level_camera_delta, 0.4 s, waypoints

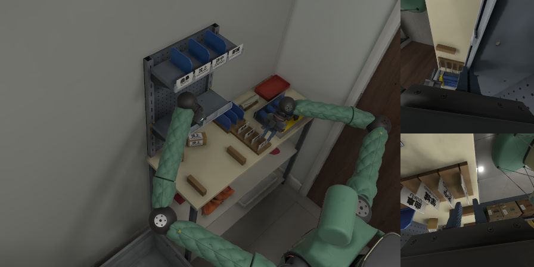R 477 1565 1317, -36 86 -35, 69 0 -73, 26. L 99 1364 1219, 31 91 27, -69 2 73, 2. Base. Camera 1656, 6 76 64, 100 -8 0

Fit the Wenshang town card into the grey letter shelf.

R500500500 L501512499505501504498 B500500500
